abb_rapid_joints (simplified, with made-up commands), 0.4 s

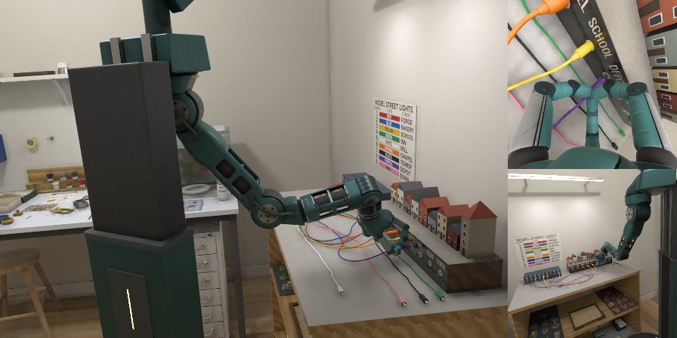R joints 64 31 74 35 -92 47, 399 -489 39, 33 -54 -78, -52 -79 32, 1, tips 0 -10 137, 5 3 134, -9 5 137. Torso joints 666. Base. Camera -766 -664 572, 85 47 -24, 47 -88 -7
MoveAbsJ [64.1,31.1,74.0,35.2,-92.4,47.2], v10, fine, tool0;
g_MoveTo 0.8;
Set_thumb [0.0,-9.7,137.1];
Set_index [5.4,3.1,134.2];
Set_middle [-8.8,5.1,137.1];
Set_torso [666.1];
Set_base [0.0,0.0,0.0];

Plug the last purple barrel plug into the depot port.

MoveAbsJ [63.8,34.5,68.0,35.1,-90.2,46.0], v60, fine, tool0;
g_MoveTo 0.0;
Set_thumb [0.0,-0.2,130.6];
Set_index [-2.2,-1.4,128.6];
Set_middle [2.6,-1.4,127.6];
